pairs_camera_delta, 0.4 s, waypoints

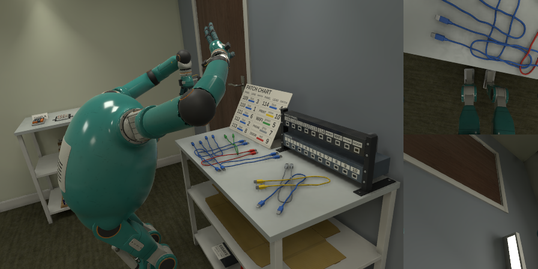R 76 -374 1123, 8 -62 78, -68 -60 -41, 126, tips 0 -75 146, 12 74 147, -12 74 147. L -60 -155 1433, 12 93 35, 52 24 -82, 126, tips 0 75 145, 12 -74 147, -12 -74 147. Base. Camera 1413, -11 -93 -35

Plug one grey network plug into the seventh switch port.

R: position x=-2 y=+81 z=+60 rotation rx=-24.4 ry=+2.3 rz=-0.6 thumb thumb_x=+0 thumb_y=+0 thumb_z=+0 index index_x=+0 index_y=+0 index_z=+0 middle middle_x=+0 middle_y=+0 middle_z=+0 | L: position x=+0 y=-1 z=+0 rotation rx=+0.0 ry=+0.0 rz=-0.1
